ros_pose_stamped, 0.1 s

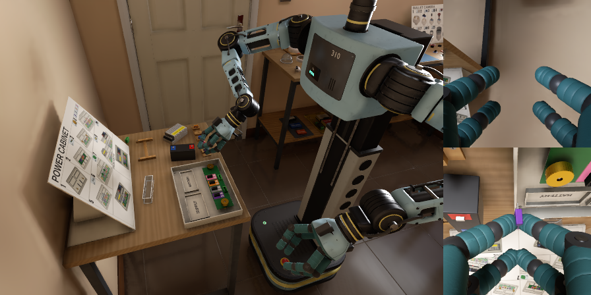R 487 -91 93, 74 3 -67, -1 100 4, 0, tips 19 -6 129, 19 8 131, -19 5 130, -19 -5 130. L 422 411 152, 76 -13 -64, 17 99 0, 30, tips 19 23 131, 19 -23 131, -19 -24 131, -19 23 131. Base. Camera 678 656 733, -25 -73 -64, -95 31 2
right_pose: {position: {x: 0.4868, y: -0.0913, z: 0.0929}, orientation: {x: 0.003, y: 0.914, z: 0.019, w: 0.404}}
right_gripper: {position: 0.0000}
right_thumb: {thumb_x: 0.0192, thumb_y: -0.0064, thumb_z: 0.1291}
right_index: {index_x: 0.0186, index_y: 0.0081, index_z: 0.1312}
right_middle: {middle_x: -0.0186, middle_y: 0.0046, middle_z: 0.1301}
right_ring: {ring_x: -0.0186, ring_y: -0.0046, ring_z: 0.1299}
left_pose: {position: {x: 0.4225, y: 0.4111, z: 0.1516}, orientation: {x: 0.079, y: 0.903, z: -0.035, w: 0.422}}
left_gripper: {position: 0.0302}
left_thumb: {thumb_x: 0.0189, thumb_y: 0.0232, thumb_z: 0.1310}
left_index: {index_x: 0.0186, index_y: -0.0232, index_z: 0.1312}
left_middle: {middle_x: -0.0186, middle_y: -0.0238, middle_z: 0.1308}
left_ring: {ring_x: -0.0186, ring_y: 0.0233, ring_z: 0.1310}
base: {forward: 0.0000, left: 0.0000, turn_left: 0.000}

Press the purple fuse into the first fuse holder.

right_pose: {position: {x: 0.4937, y: -0.0087, z: 0.0963}, orientation: {x: 0.003, y: 0.914, z: 0.030, w: 0.405}}
right_thumb: {thumb_x: 0.0192, thumb_y: 0.0186, thumb_z: 0.1131}
right_index: {index_x: 0.0186, index_y: -0.0322, index_z: 0.0966}
right_middle: {middle_x: -0.0186, middle_y: -0.0319, middle_z: 0.0975}
right_ring: {ring_x: -0.0186, ring_y: 0.0320, ring_z: 0.0979}
left_pose: {position: {x: 0.4227, y: 0.4115, z: 0.1511}, orientation: {x: 0.079, y: 0.903, z: -0.036, w: 0.421}}
left_thumb: {thumb_x: 0.0189, thumb_y: 0.0234, thumb_z: 0.1310}
left_index: {index_x: 0.0186, index_y: -0.0227, index_z: 0.1312}
left_middle: {middle_x: -0.0186, middle_y: -0.0241, middle_z: 0.1308}
left_ring: {ring_x: -0.0186, ring_y: 0.0230, ring_z: 0.1309}
base: {forward: -0.0001, left: 0.0000, turn_left: 0.000}
